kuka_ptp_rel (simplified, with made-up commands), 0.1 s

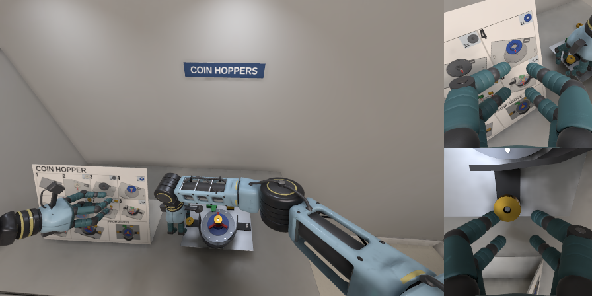R joints 69 -9 -93 62 71 -81 -98, 435 118 66, 1 0 -100, -99 16 -1, 35, tips 18 -28 131, 19 23 131, -19 23 131, -19 -24 131. L joints 48 108 -72 124 145 -21 22, 442 332 228, 63 -53 -57, -64 -76 0, 18, tips 18 17 130, 19 -17 131, -19 -17 131, -19 17 131. Torso joints 812. Base. Camera 139 -4 664, 77 -9 -63, -11 -99 0

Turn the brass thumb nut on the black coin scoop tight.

R: PTP_REL {A1 0.19, A2 -2.81, A3 0.30, A4 -5.44, A5 0.60, A6 0.36, A7 -2.66}
R: GRIP(34.4)
R: SET_thumb({thumb_x -0.7, thumb_y -1.6, thumb_z 0.7})
R: SET_index({index_x 0.0, index_y 2.9, index_z 1.1})
R: SET_middle({middle_x 0.0, middle_y 2.7, middle_z -0.1})
R: SET_ring({ring_x 0.0, ring_y -2.8, ring_z 0.0})
L: PTP_REL {A1 0.38, A2 0.02, A3 -0.44, A4 -0.22, A5 0.47, A6 -0.23, A7 -0.58}
L: GRIP(18.4)
